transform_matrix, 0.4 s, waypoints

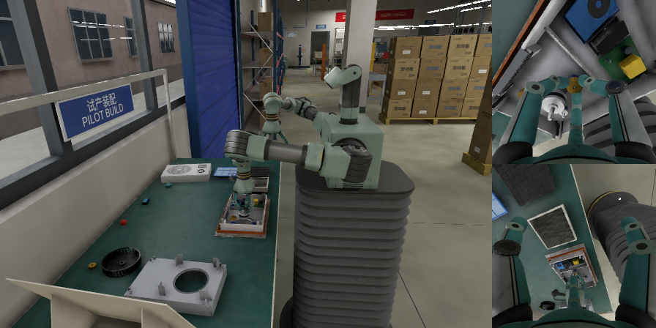R 325 -344 1044, 0 1 -100, -63 78 0, 142, tips 0 -82 147, 71 41 146, -71 41 146. L 433 -55 860, 0 0 -100, -24 -97 0, 18, tips 0 16 146, 11 -10 145, -20 -5 146. Base. Camera 257 1143 1545, 13 -92 -36, -99 -12 -3
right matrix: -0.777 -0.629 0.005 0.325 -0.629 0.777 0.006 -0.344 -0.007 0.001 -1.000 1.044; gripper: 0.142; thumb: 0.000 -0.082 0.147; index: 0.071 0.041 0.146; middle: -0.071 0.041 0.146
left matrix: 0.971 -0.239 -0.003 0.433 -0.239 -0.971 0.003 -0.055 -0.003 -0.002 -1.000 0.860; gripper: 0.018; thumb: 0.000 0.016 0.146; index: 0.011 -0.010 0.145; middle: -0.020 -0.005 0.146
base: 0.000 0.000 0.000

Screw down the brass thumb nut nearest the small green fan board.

right matrix: -0.777 -0.629 0.005 0.325 -0.629 0.777 0.005 -0.344 -0.007 0.000 -1.000 1.044; thumb: 0.000 -0.082 0.146
left matrix: 0.879 -0.478 -0.003 0.432 -0.478 -0.879 0.004 -0.054 -0.005 -0.002 -1.000 0.861; gripper: 0.003; thumb: 0.000 -0.007 0.132; index: -0.012 0.011 0.125; middle: 0.017 0.006 0.122
